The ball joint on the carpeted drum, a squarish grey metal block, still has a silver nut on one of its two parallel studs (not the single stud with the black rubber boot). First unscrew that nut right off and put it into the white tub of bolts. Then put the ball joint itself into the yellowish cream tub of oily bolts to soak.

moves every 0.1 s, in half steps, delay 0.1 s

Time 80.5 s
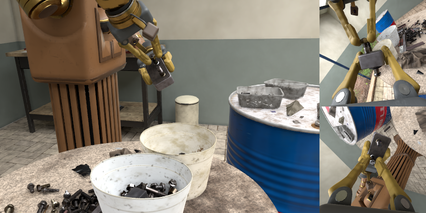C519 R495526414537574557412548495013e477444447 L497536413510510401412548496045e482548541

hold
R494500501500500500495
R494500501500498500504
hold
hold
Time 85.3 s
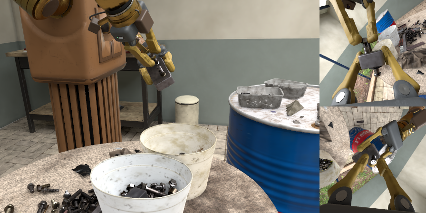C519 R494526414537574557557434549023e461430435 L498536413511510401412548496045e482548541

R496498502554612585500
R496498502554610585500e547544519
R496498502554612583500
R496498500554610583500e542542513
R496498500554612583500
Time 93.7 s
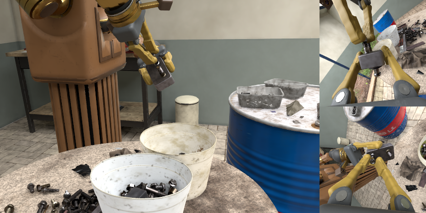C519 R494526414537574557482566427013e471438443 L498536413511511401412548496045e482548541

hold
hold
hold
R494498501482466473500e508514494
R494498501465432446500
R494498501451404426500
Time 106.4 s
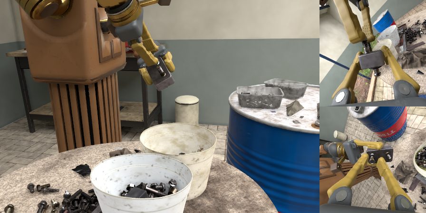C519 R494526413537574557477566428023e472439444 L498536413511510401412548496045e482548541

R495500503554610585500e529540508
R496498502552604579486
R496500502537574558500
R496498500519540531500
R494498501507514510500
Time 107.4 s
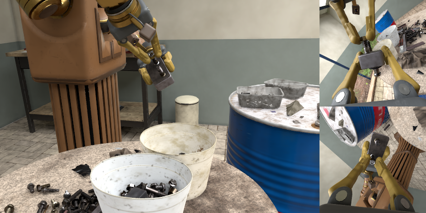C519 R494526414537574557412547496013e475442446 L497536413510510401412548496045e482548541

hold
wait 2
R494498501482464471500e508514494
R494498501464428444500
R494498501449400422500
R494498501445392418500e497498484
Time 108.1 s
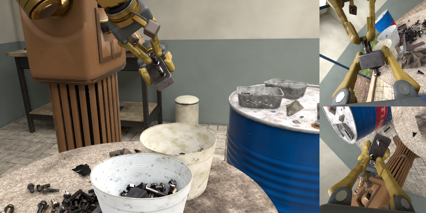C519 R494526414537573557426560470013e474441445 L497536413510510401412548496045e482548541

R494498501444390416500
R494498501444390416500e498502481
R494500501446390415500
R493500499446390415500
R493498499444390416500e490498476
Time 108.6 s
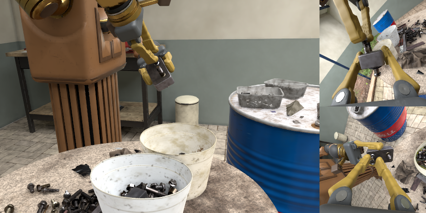C519 R494526414537573557515556418013e470437442 L497536413510510401412548496045e482548541

R493498499444390416500
R494498501444390416500
R496498500444390416500e490498474
R495498498444390416500
R495498498444390416500
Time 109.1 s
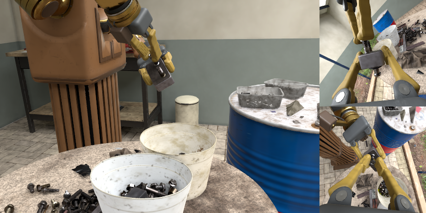C519 R494526414537573557588491454013e464432438 L497536413511511401412548496045e482548541

R495498498444388416500e484498468
R493498499444390416500
R493498499444390416500e483500466
R495498498443390414500
R495498498443390414500
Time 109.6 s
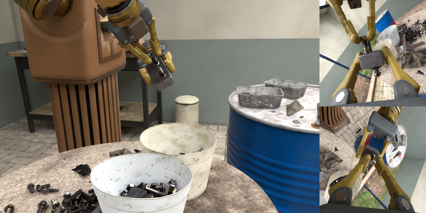C519 R494526414537573557567436539013e456427431 L497536413511511401412548496045e482548541

R495498498444390416500e475502457
R495498498444390416500
R496498500444390416500e474508455
R496498500446390415500
R494498501447396419500e472514451
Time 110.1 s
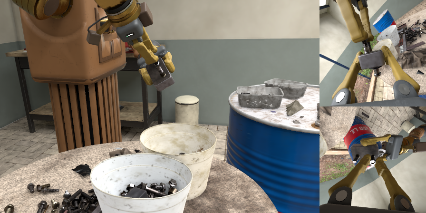C519 R494526414537574557473450582013e445424423 L498536413511510401412548496045e482548541

R495498498463424442500
R494498501478460468500
R496498500
hold
R496498500500500500500
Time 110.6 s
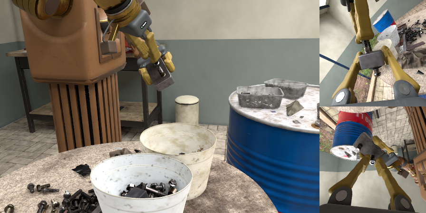C519 R494526414537574557430482569013e440424418 L497536413510510401412548496045e482548541

hold
hold
R494498501518536527514
R494498501533572555510
R495498503548600577500e585524543
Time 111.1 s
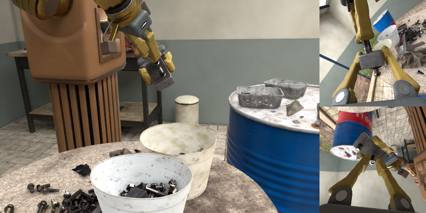C519 R494526413537573557438474574021e442424420 L497536413511510401412548496045e482548541

R497498504554608583500
R497498504554610585500
R496498502554610585500e578536538
R496498500554610585500
R496498502554610583500e571542532
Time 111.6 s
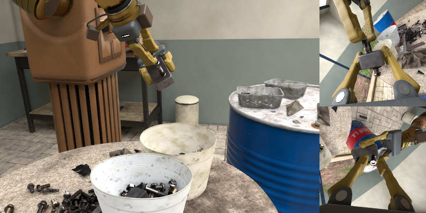C519 R494526413536574557531433567023e454426430 L497536413511510401412548496045e482548541

R496498502554610583500
R496498500554610583500e562544528
R496498500554610585500
R496500502554612585500
R496500502554612585500e549542519
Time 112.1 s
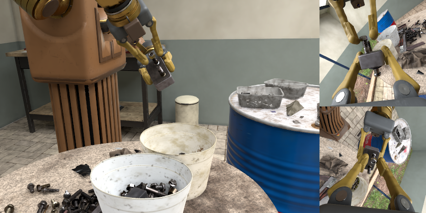C519 R494526413536574557592463490023e463431437 L497536413511510401412548496045e482548541

R495498503554612583500
R495498503555610582500e545544516
R496498500555610582500
R496500500554610585500
R496498500554610585500e537542513
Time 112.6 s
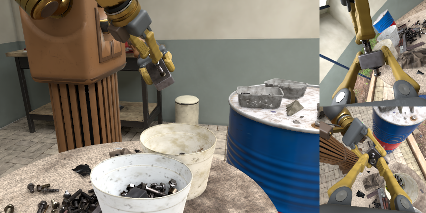C519 R494526413537574557554532423023e469436441 L497536413511510401412548496045e482548541

R495498503554610585500
R495498503554610583500
R496498502554612583500e529538510
R496498500554612585500
R496500500554610585500e529540508
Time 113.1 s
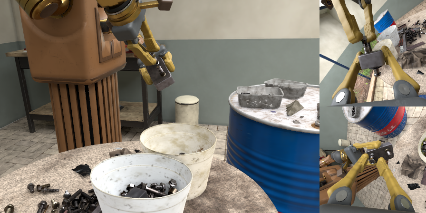C519 R494526413537574557458567439023e473440445 L497536413510510401412548496045e482548541

R496498502552604579486
R495500503537574558500
R494498501519540531500
R494498501
hold
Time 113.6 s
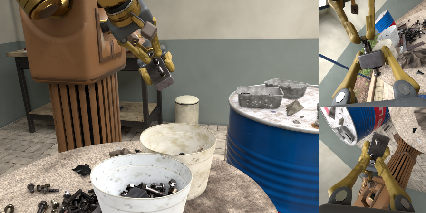C519 R494526413536574557412547495013e475443446 L497536413510510401412548496045e482548541

R496498500500500500495
R496498500500500500504
hold
hold
hold
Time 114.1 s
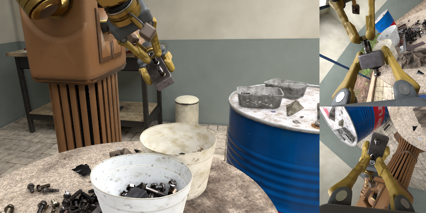C519 R494526413537574557412547496013e475443446 L497536413511510401412548496045e482548541

hold
R494498501482464471500e508514494
R494498501464428444500
R494498501449400422500e500502487
R494498501446392417500
R494498501444390416500
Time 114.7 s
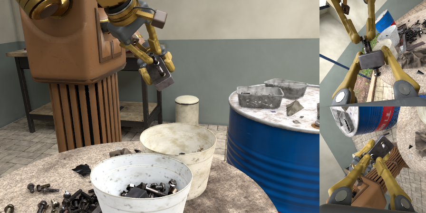C519 R494526413537574557448567447013e474440445 L497536413510510401412548496045e482548541

R494500501444390416500e493498481
R494498501444390416500
R493498499445390418500e494500478
R493498499444390416500
R493498499444390416500e492498475
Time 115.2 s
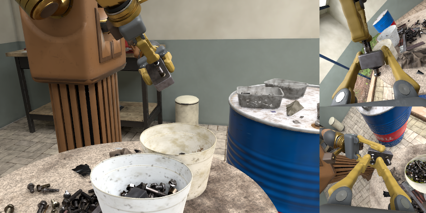C519 R494525414537574557544540420013e469436442 L497536413510510401412548496045e482548541

R493500499444390416500
R493498499444388416500
R496498500444388416500e488498470
R495498498444388416500
R495498498444390416500e486500471
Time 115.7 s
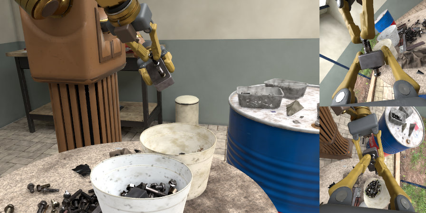C519 R494525414537574557593470479013e463431437 L497536412511511401412548496045e482548541

R495498498444390416500
R493498499444390416500
R495498498446390415500e479500461
R495498498446390415500
R495498498444390416500
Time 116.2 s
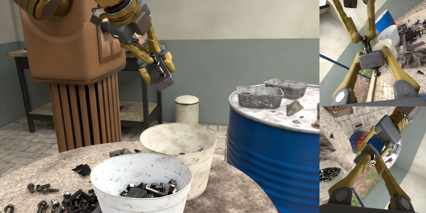C519 R494526413537573557542432560013e455427430 L498536413511511401412548496045e482548541

R495498498444390416500e474502455
R493498499444390416500
R494498501446390415500e472510451
R496498500447396419500
R496498500463426442500
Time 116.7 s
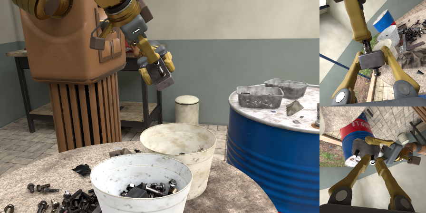C519 R494526413537574557447466578013e443424421 L497536413511510401412548496045e482548541

R496498500478460468500
hold
hold
hold
R494498501500500500500
R494498501510520515514
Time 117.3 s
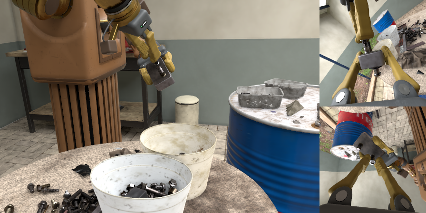C519 R494525413537574557430482569013e440424419 L497536413510510401412548496045e482548541

R494498501526554541510e564522522
R496498502543586566500
R496498502550602580500
R498498501554608583500e584532541
R496498500554610583500
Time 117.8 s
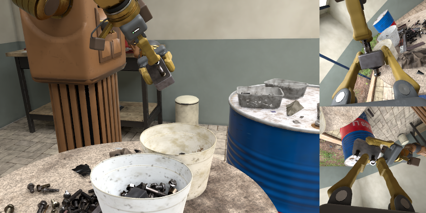C519 R494525413536574557481446582023e449425426 L498536413511510401412548495045e482548541

R496498502554610583500
R495498503554610585500e569540533
R496498502554610585500
R496498502554610585500
R496498502554610583500e558542523
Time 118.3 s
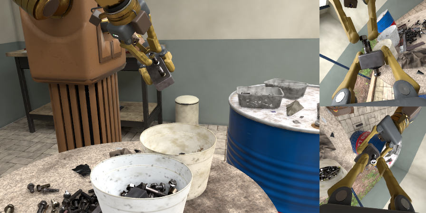C519 R494525413536574557572439533023e459429434 L497536413511510401412548496045e482548541

R496498502554612583500
R494498501554612583500e553544521
R495500503556612584500
R495500503556610584500
R496498502556610584500e542544513
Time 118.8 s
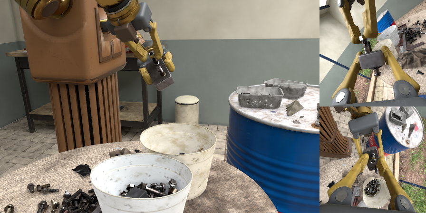C519 R494525413537574557585497448023e466433439 L498536413511510401412548496045e482548541

R496498500554610585500
R496498500554610585500
R496498502554610583500e535542512
R496498500554610583500
R496500502554610585500
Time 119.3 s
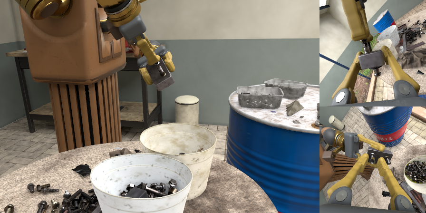C519 R494525413537574557507559419023e472439443 L497536413510510401412548496045e482548541

R496498502554610585500e530538508
R495498503554612585500
R494498501554612585500e529538508
R495500503545592569486
R496500500527556542500
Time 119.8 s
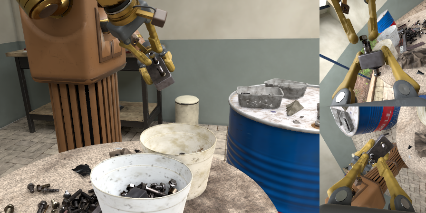C519 R494525413537574557421557477023e475443446 L497536413510510401412548496045e482548541

R496498500511524519500
hold
hold
R494498501500500500495
R496498500499500498504
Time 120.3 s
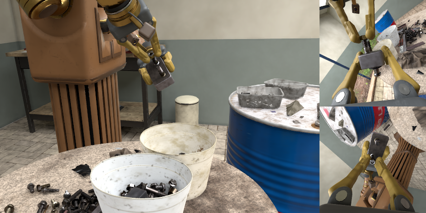C519 R494525413537574557412547496013e476443446 L497536413510510401412548496045e482548541

hold
hold
hold
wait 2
R494498501482464473500
R494498501465428446500e503508488
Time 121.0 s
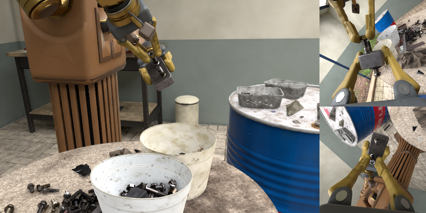C519 R494525413537574557412548495013e475443446 L497536413510510401412548496045e482548541

R494498501450400424500
R494498501445392418500
R494498501444390416500e494498483
R494498501446390415500
R494498501446390415500e495500480
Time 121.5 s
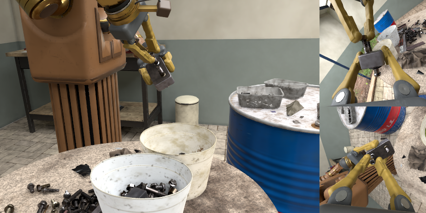C519 R494525413537574557485565425013e472439444 L497536413510510401412548496045e482548541

R494498501446390415500
R493498499444390416500
R493500499444390416500e491498478
R493500499444390416500
R495500498444388416500
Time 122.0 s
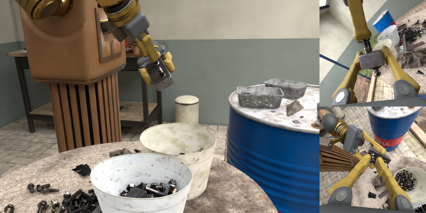C519 R494525413537573557568520429013e467434440 L497536413510511401412548496045e482548541

R496498500444388416500e489496472
R493498499444390416500
R493498499444390416500e488498470
R493500499444390416500
R495498498444390416500e483500466
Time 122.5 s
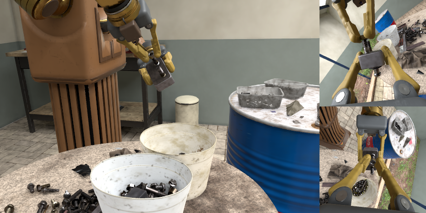C519 R494525413537573557588452505013e461429435 L497536413511511401412548496045e482548541

R495498498444390416500
R495498498444390416500
R495498498444390416500e475502459
R493498499446390415500
R493496499446390415500e474506455
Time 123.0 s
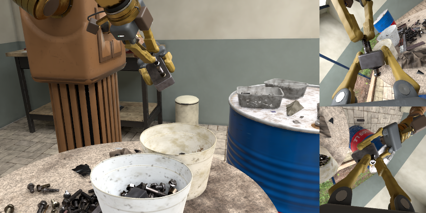C519 R494525413537574557513435575013e451425427 L498536413511511401412548496045e482548541

R492494497446390415500
R492494497447396419500
R494496496461424443500
R494496496478460468500
hold
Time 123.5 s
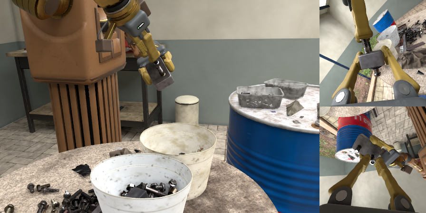C519 R494525413537574557432479571013e441424419 L497536412511510401412548496045e482548540

Re530518499
hold
hold
hold
R496500500518536529514
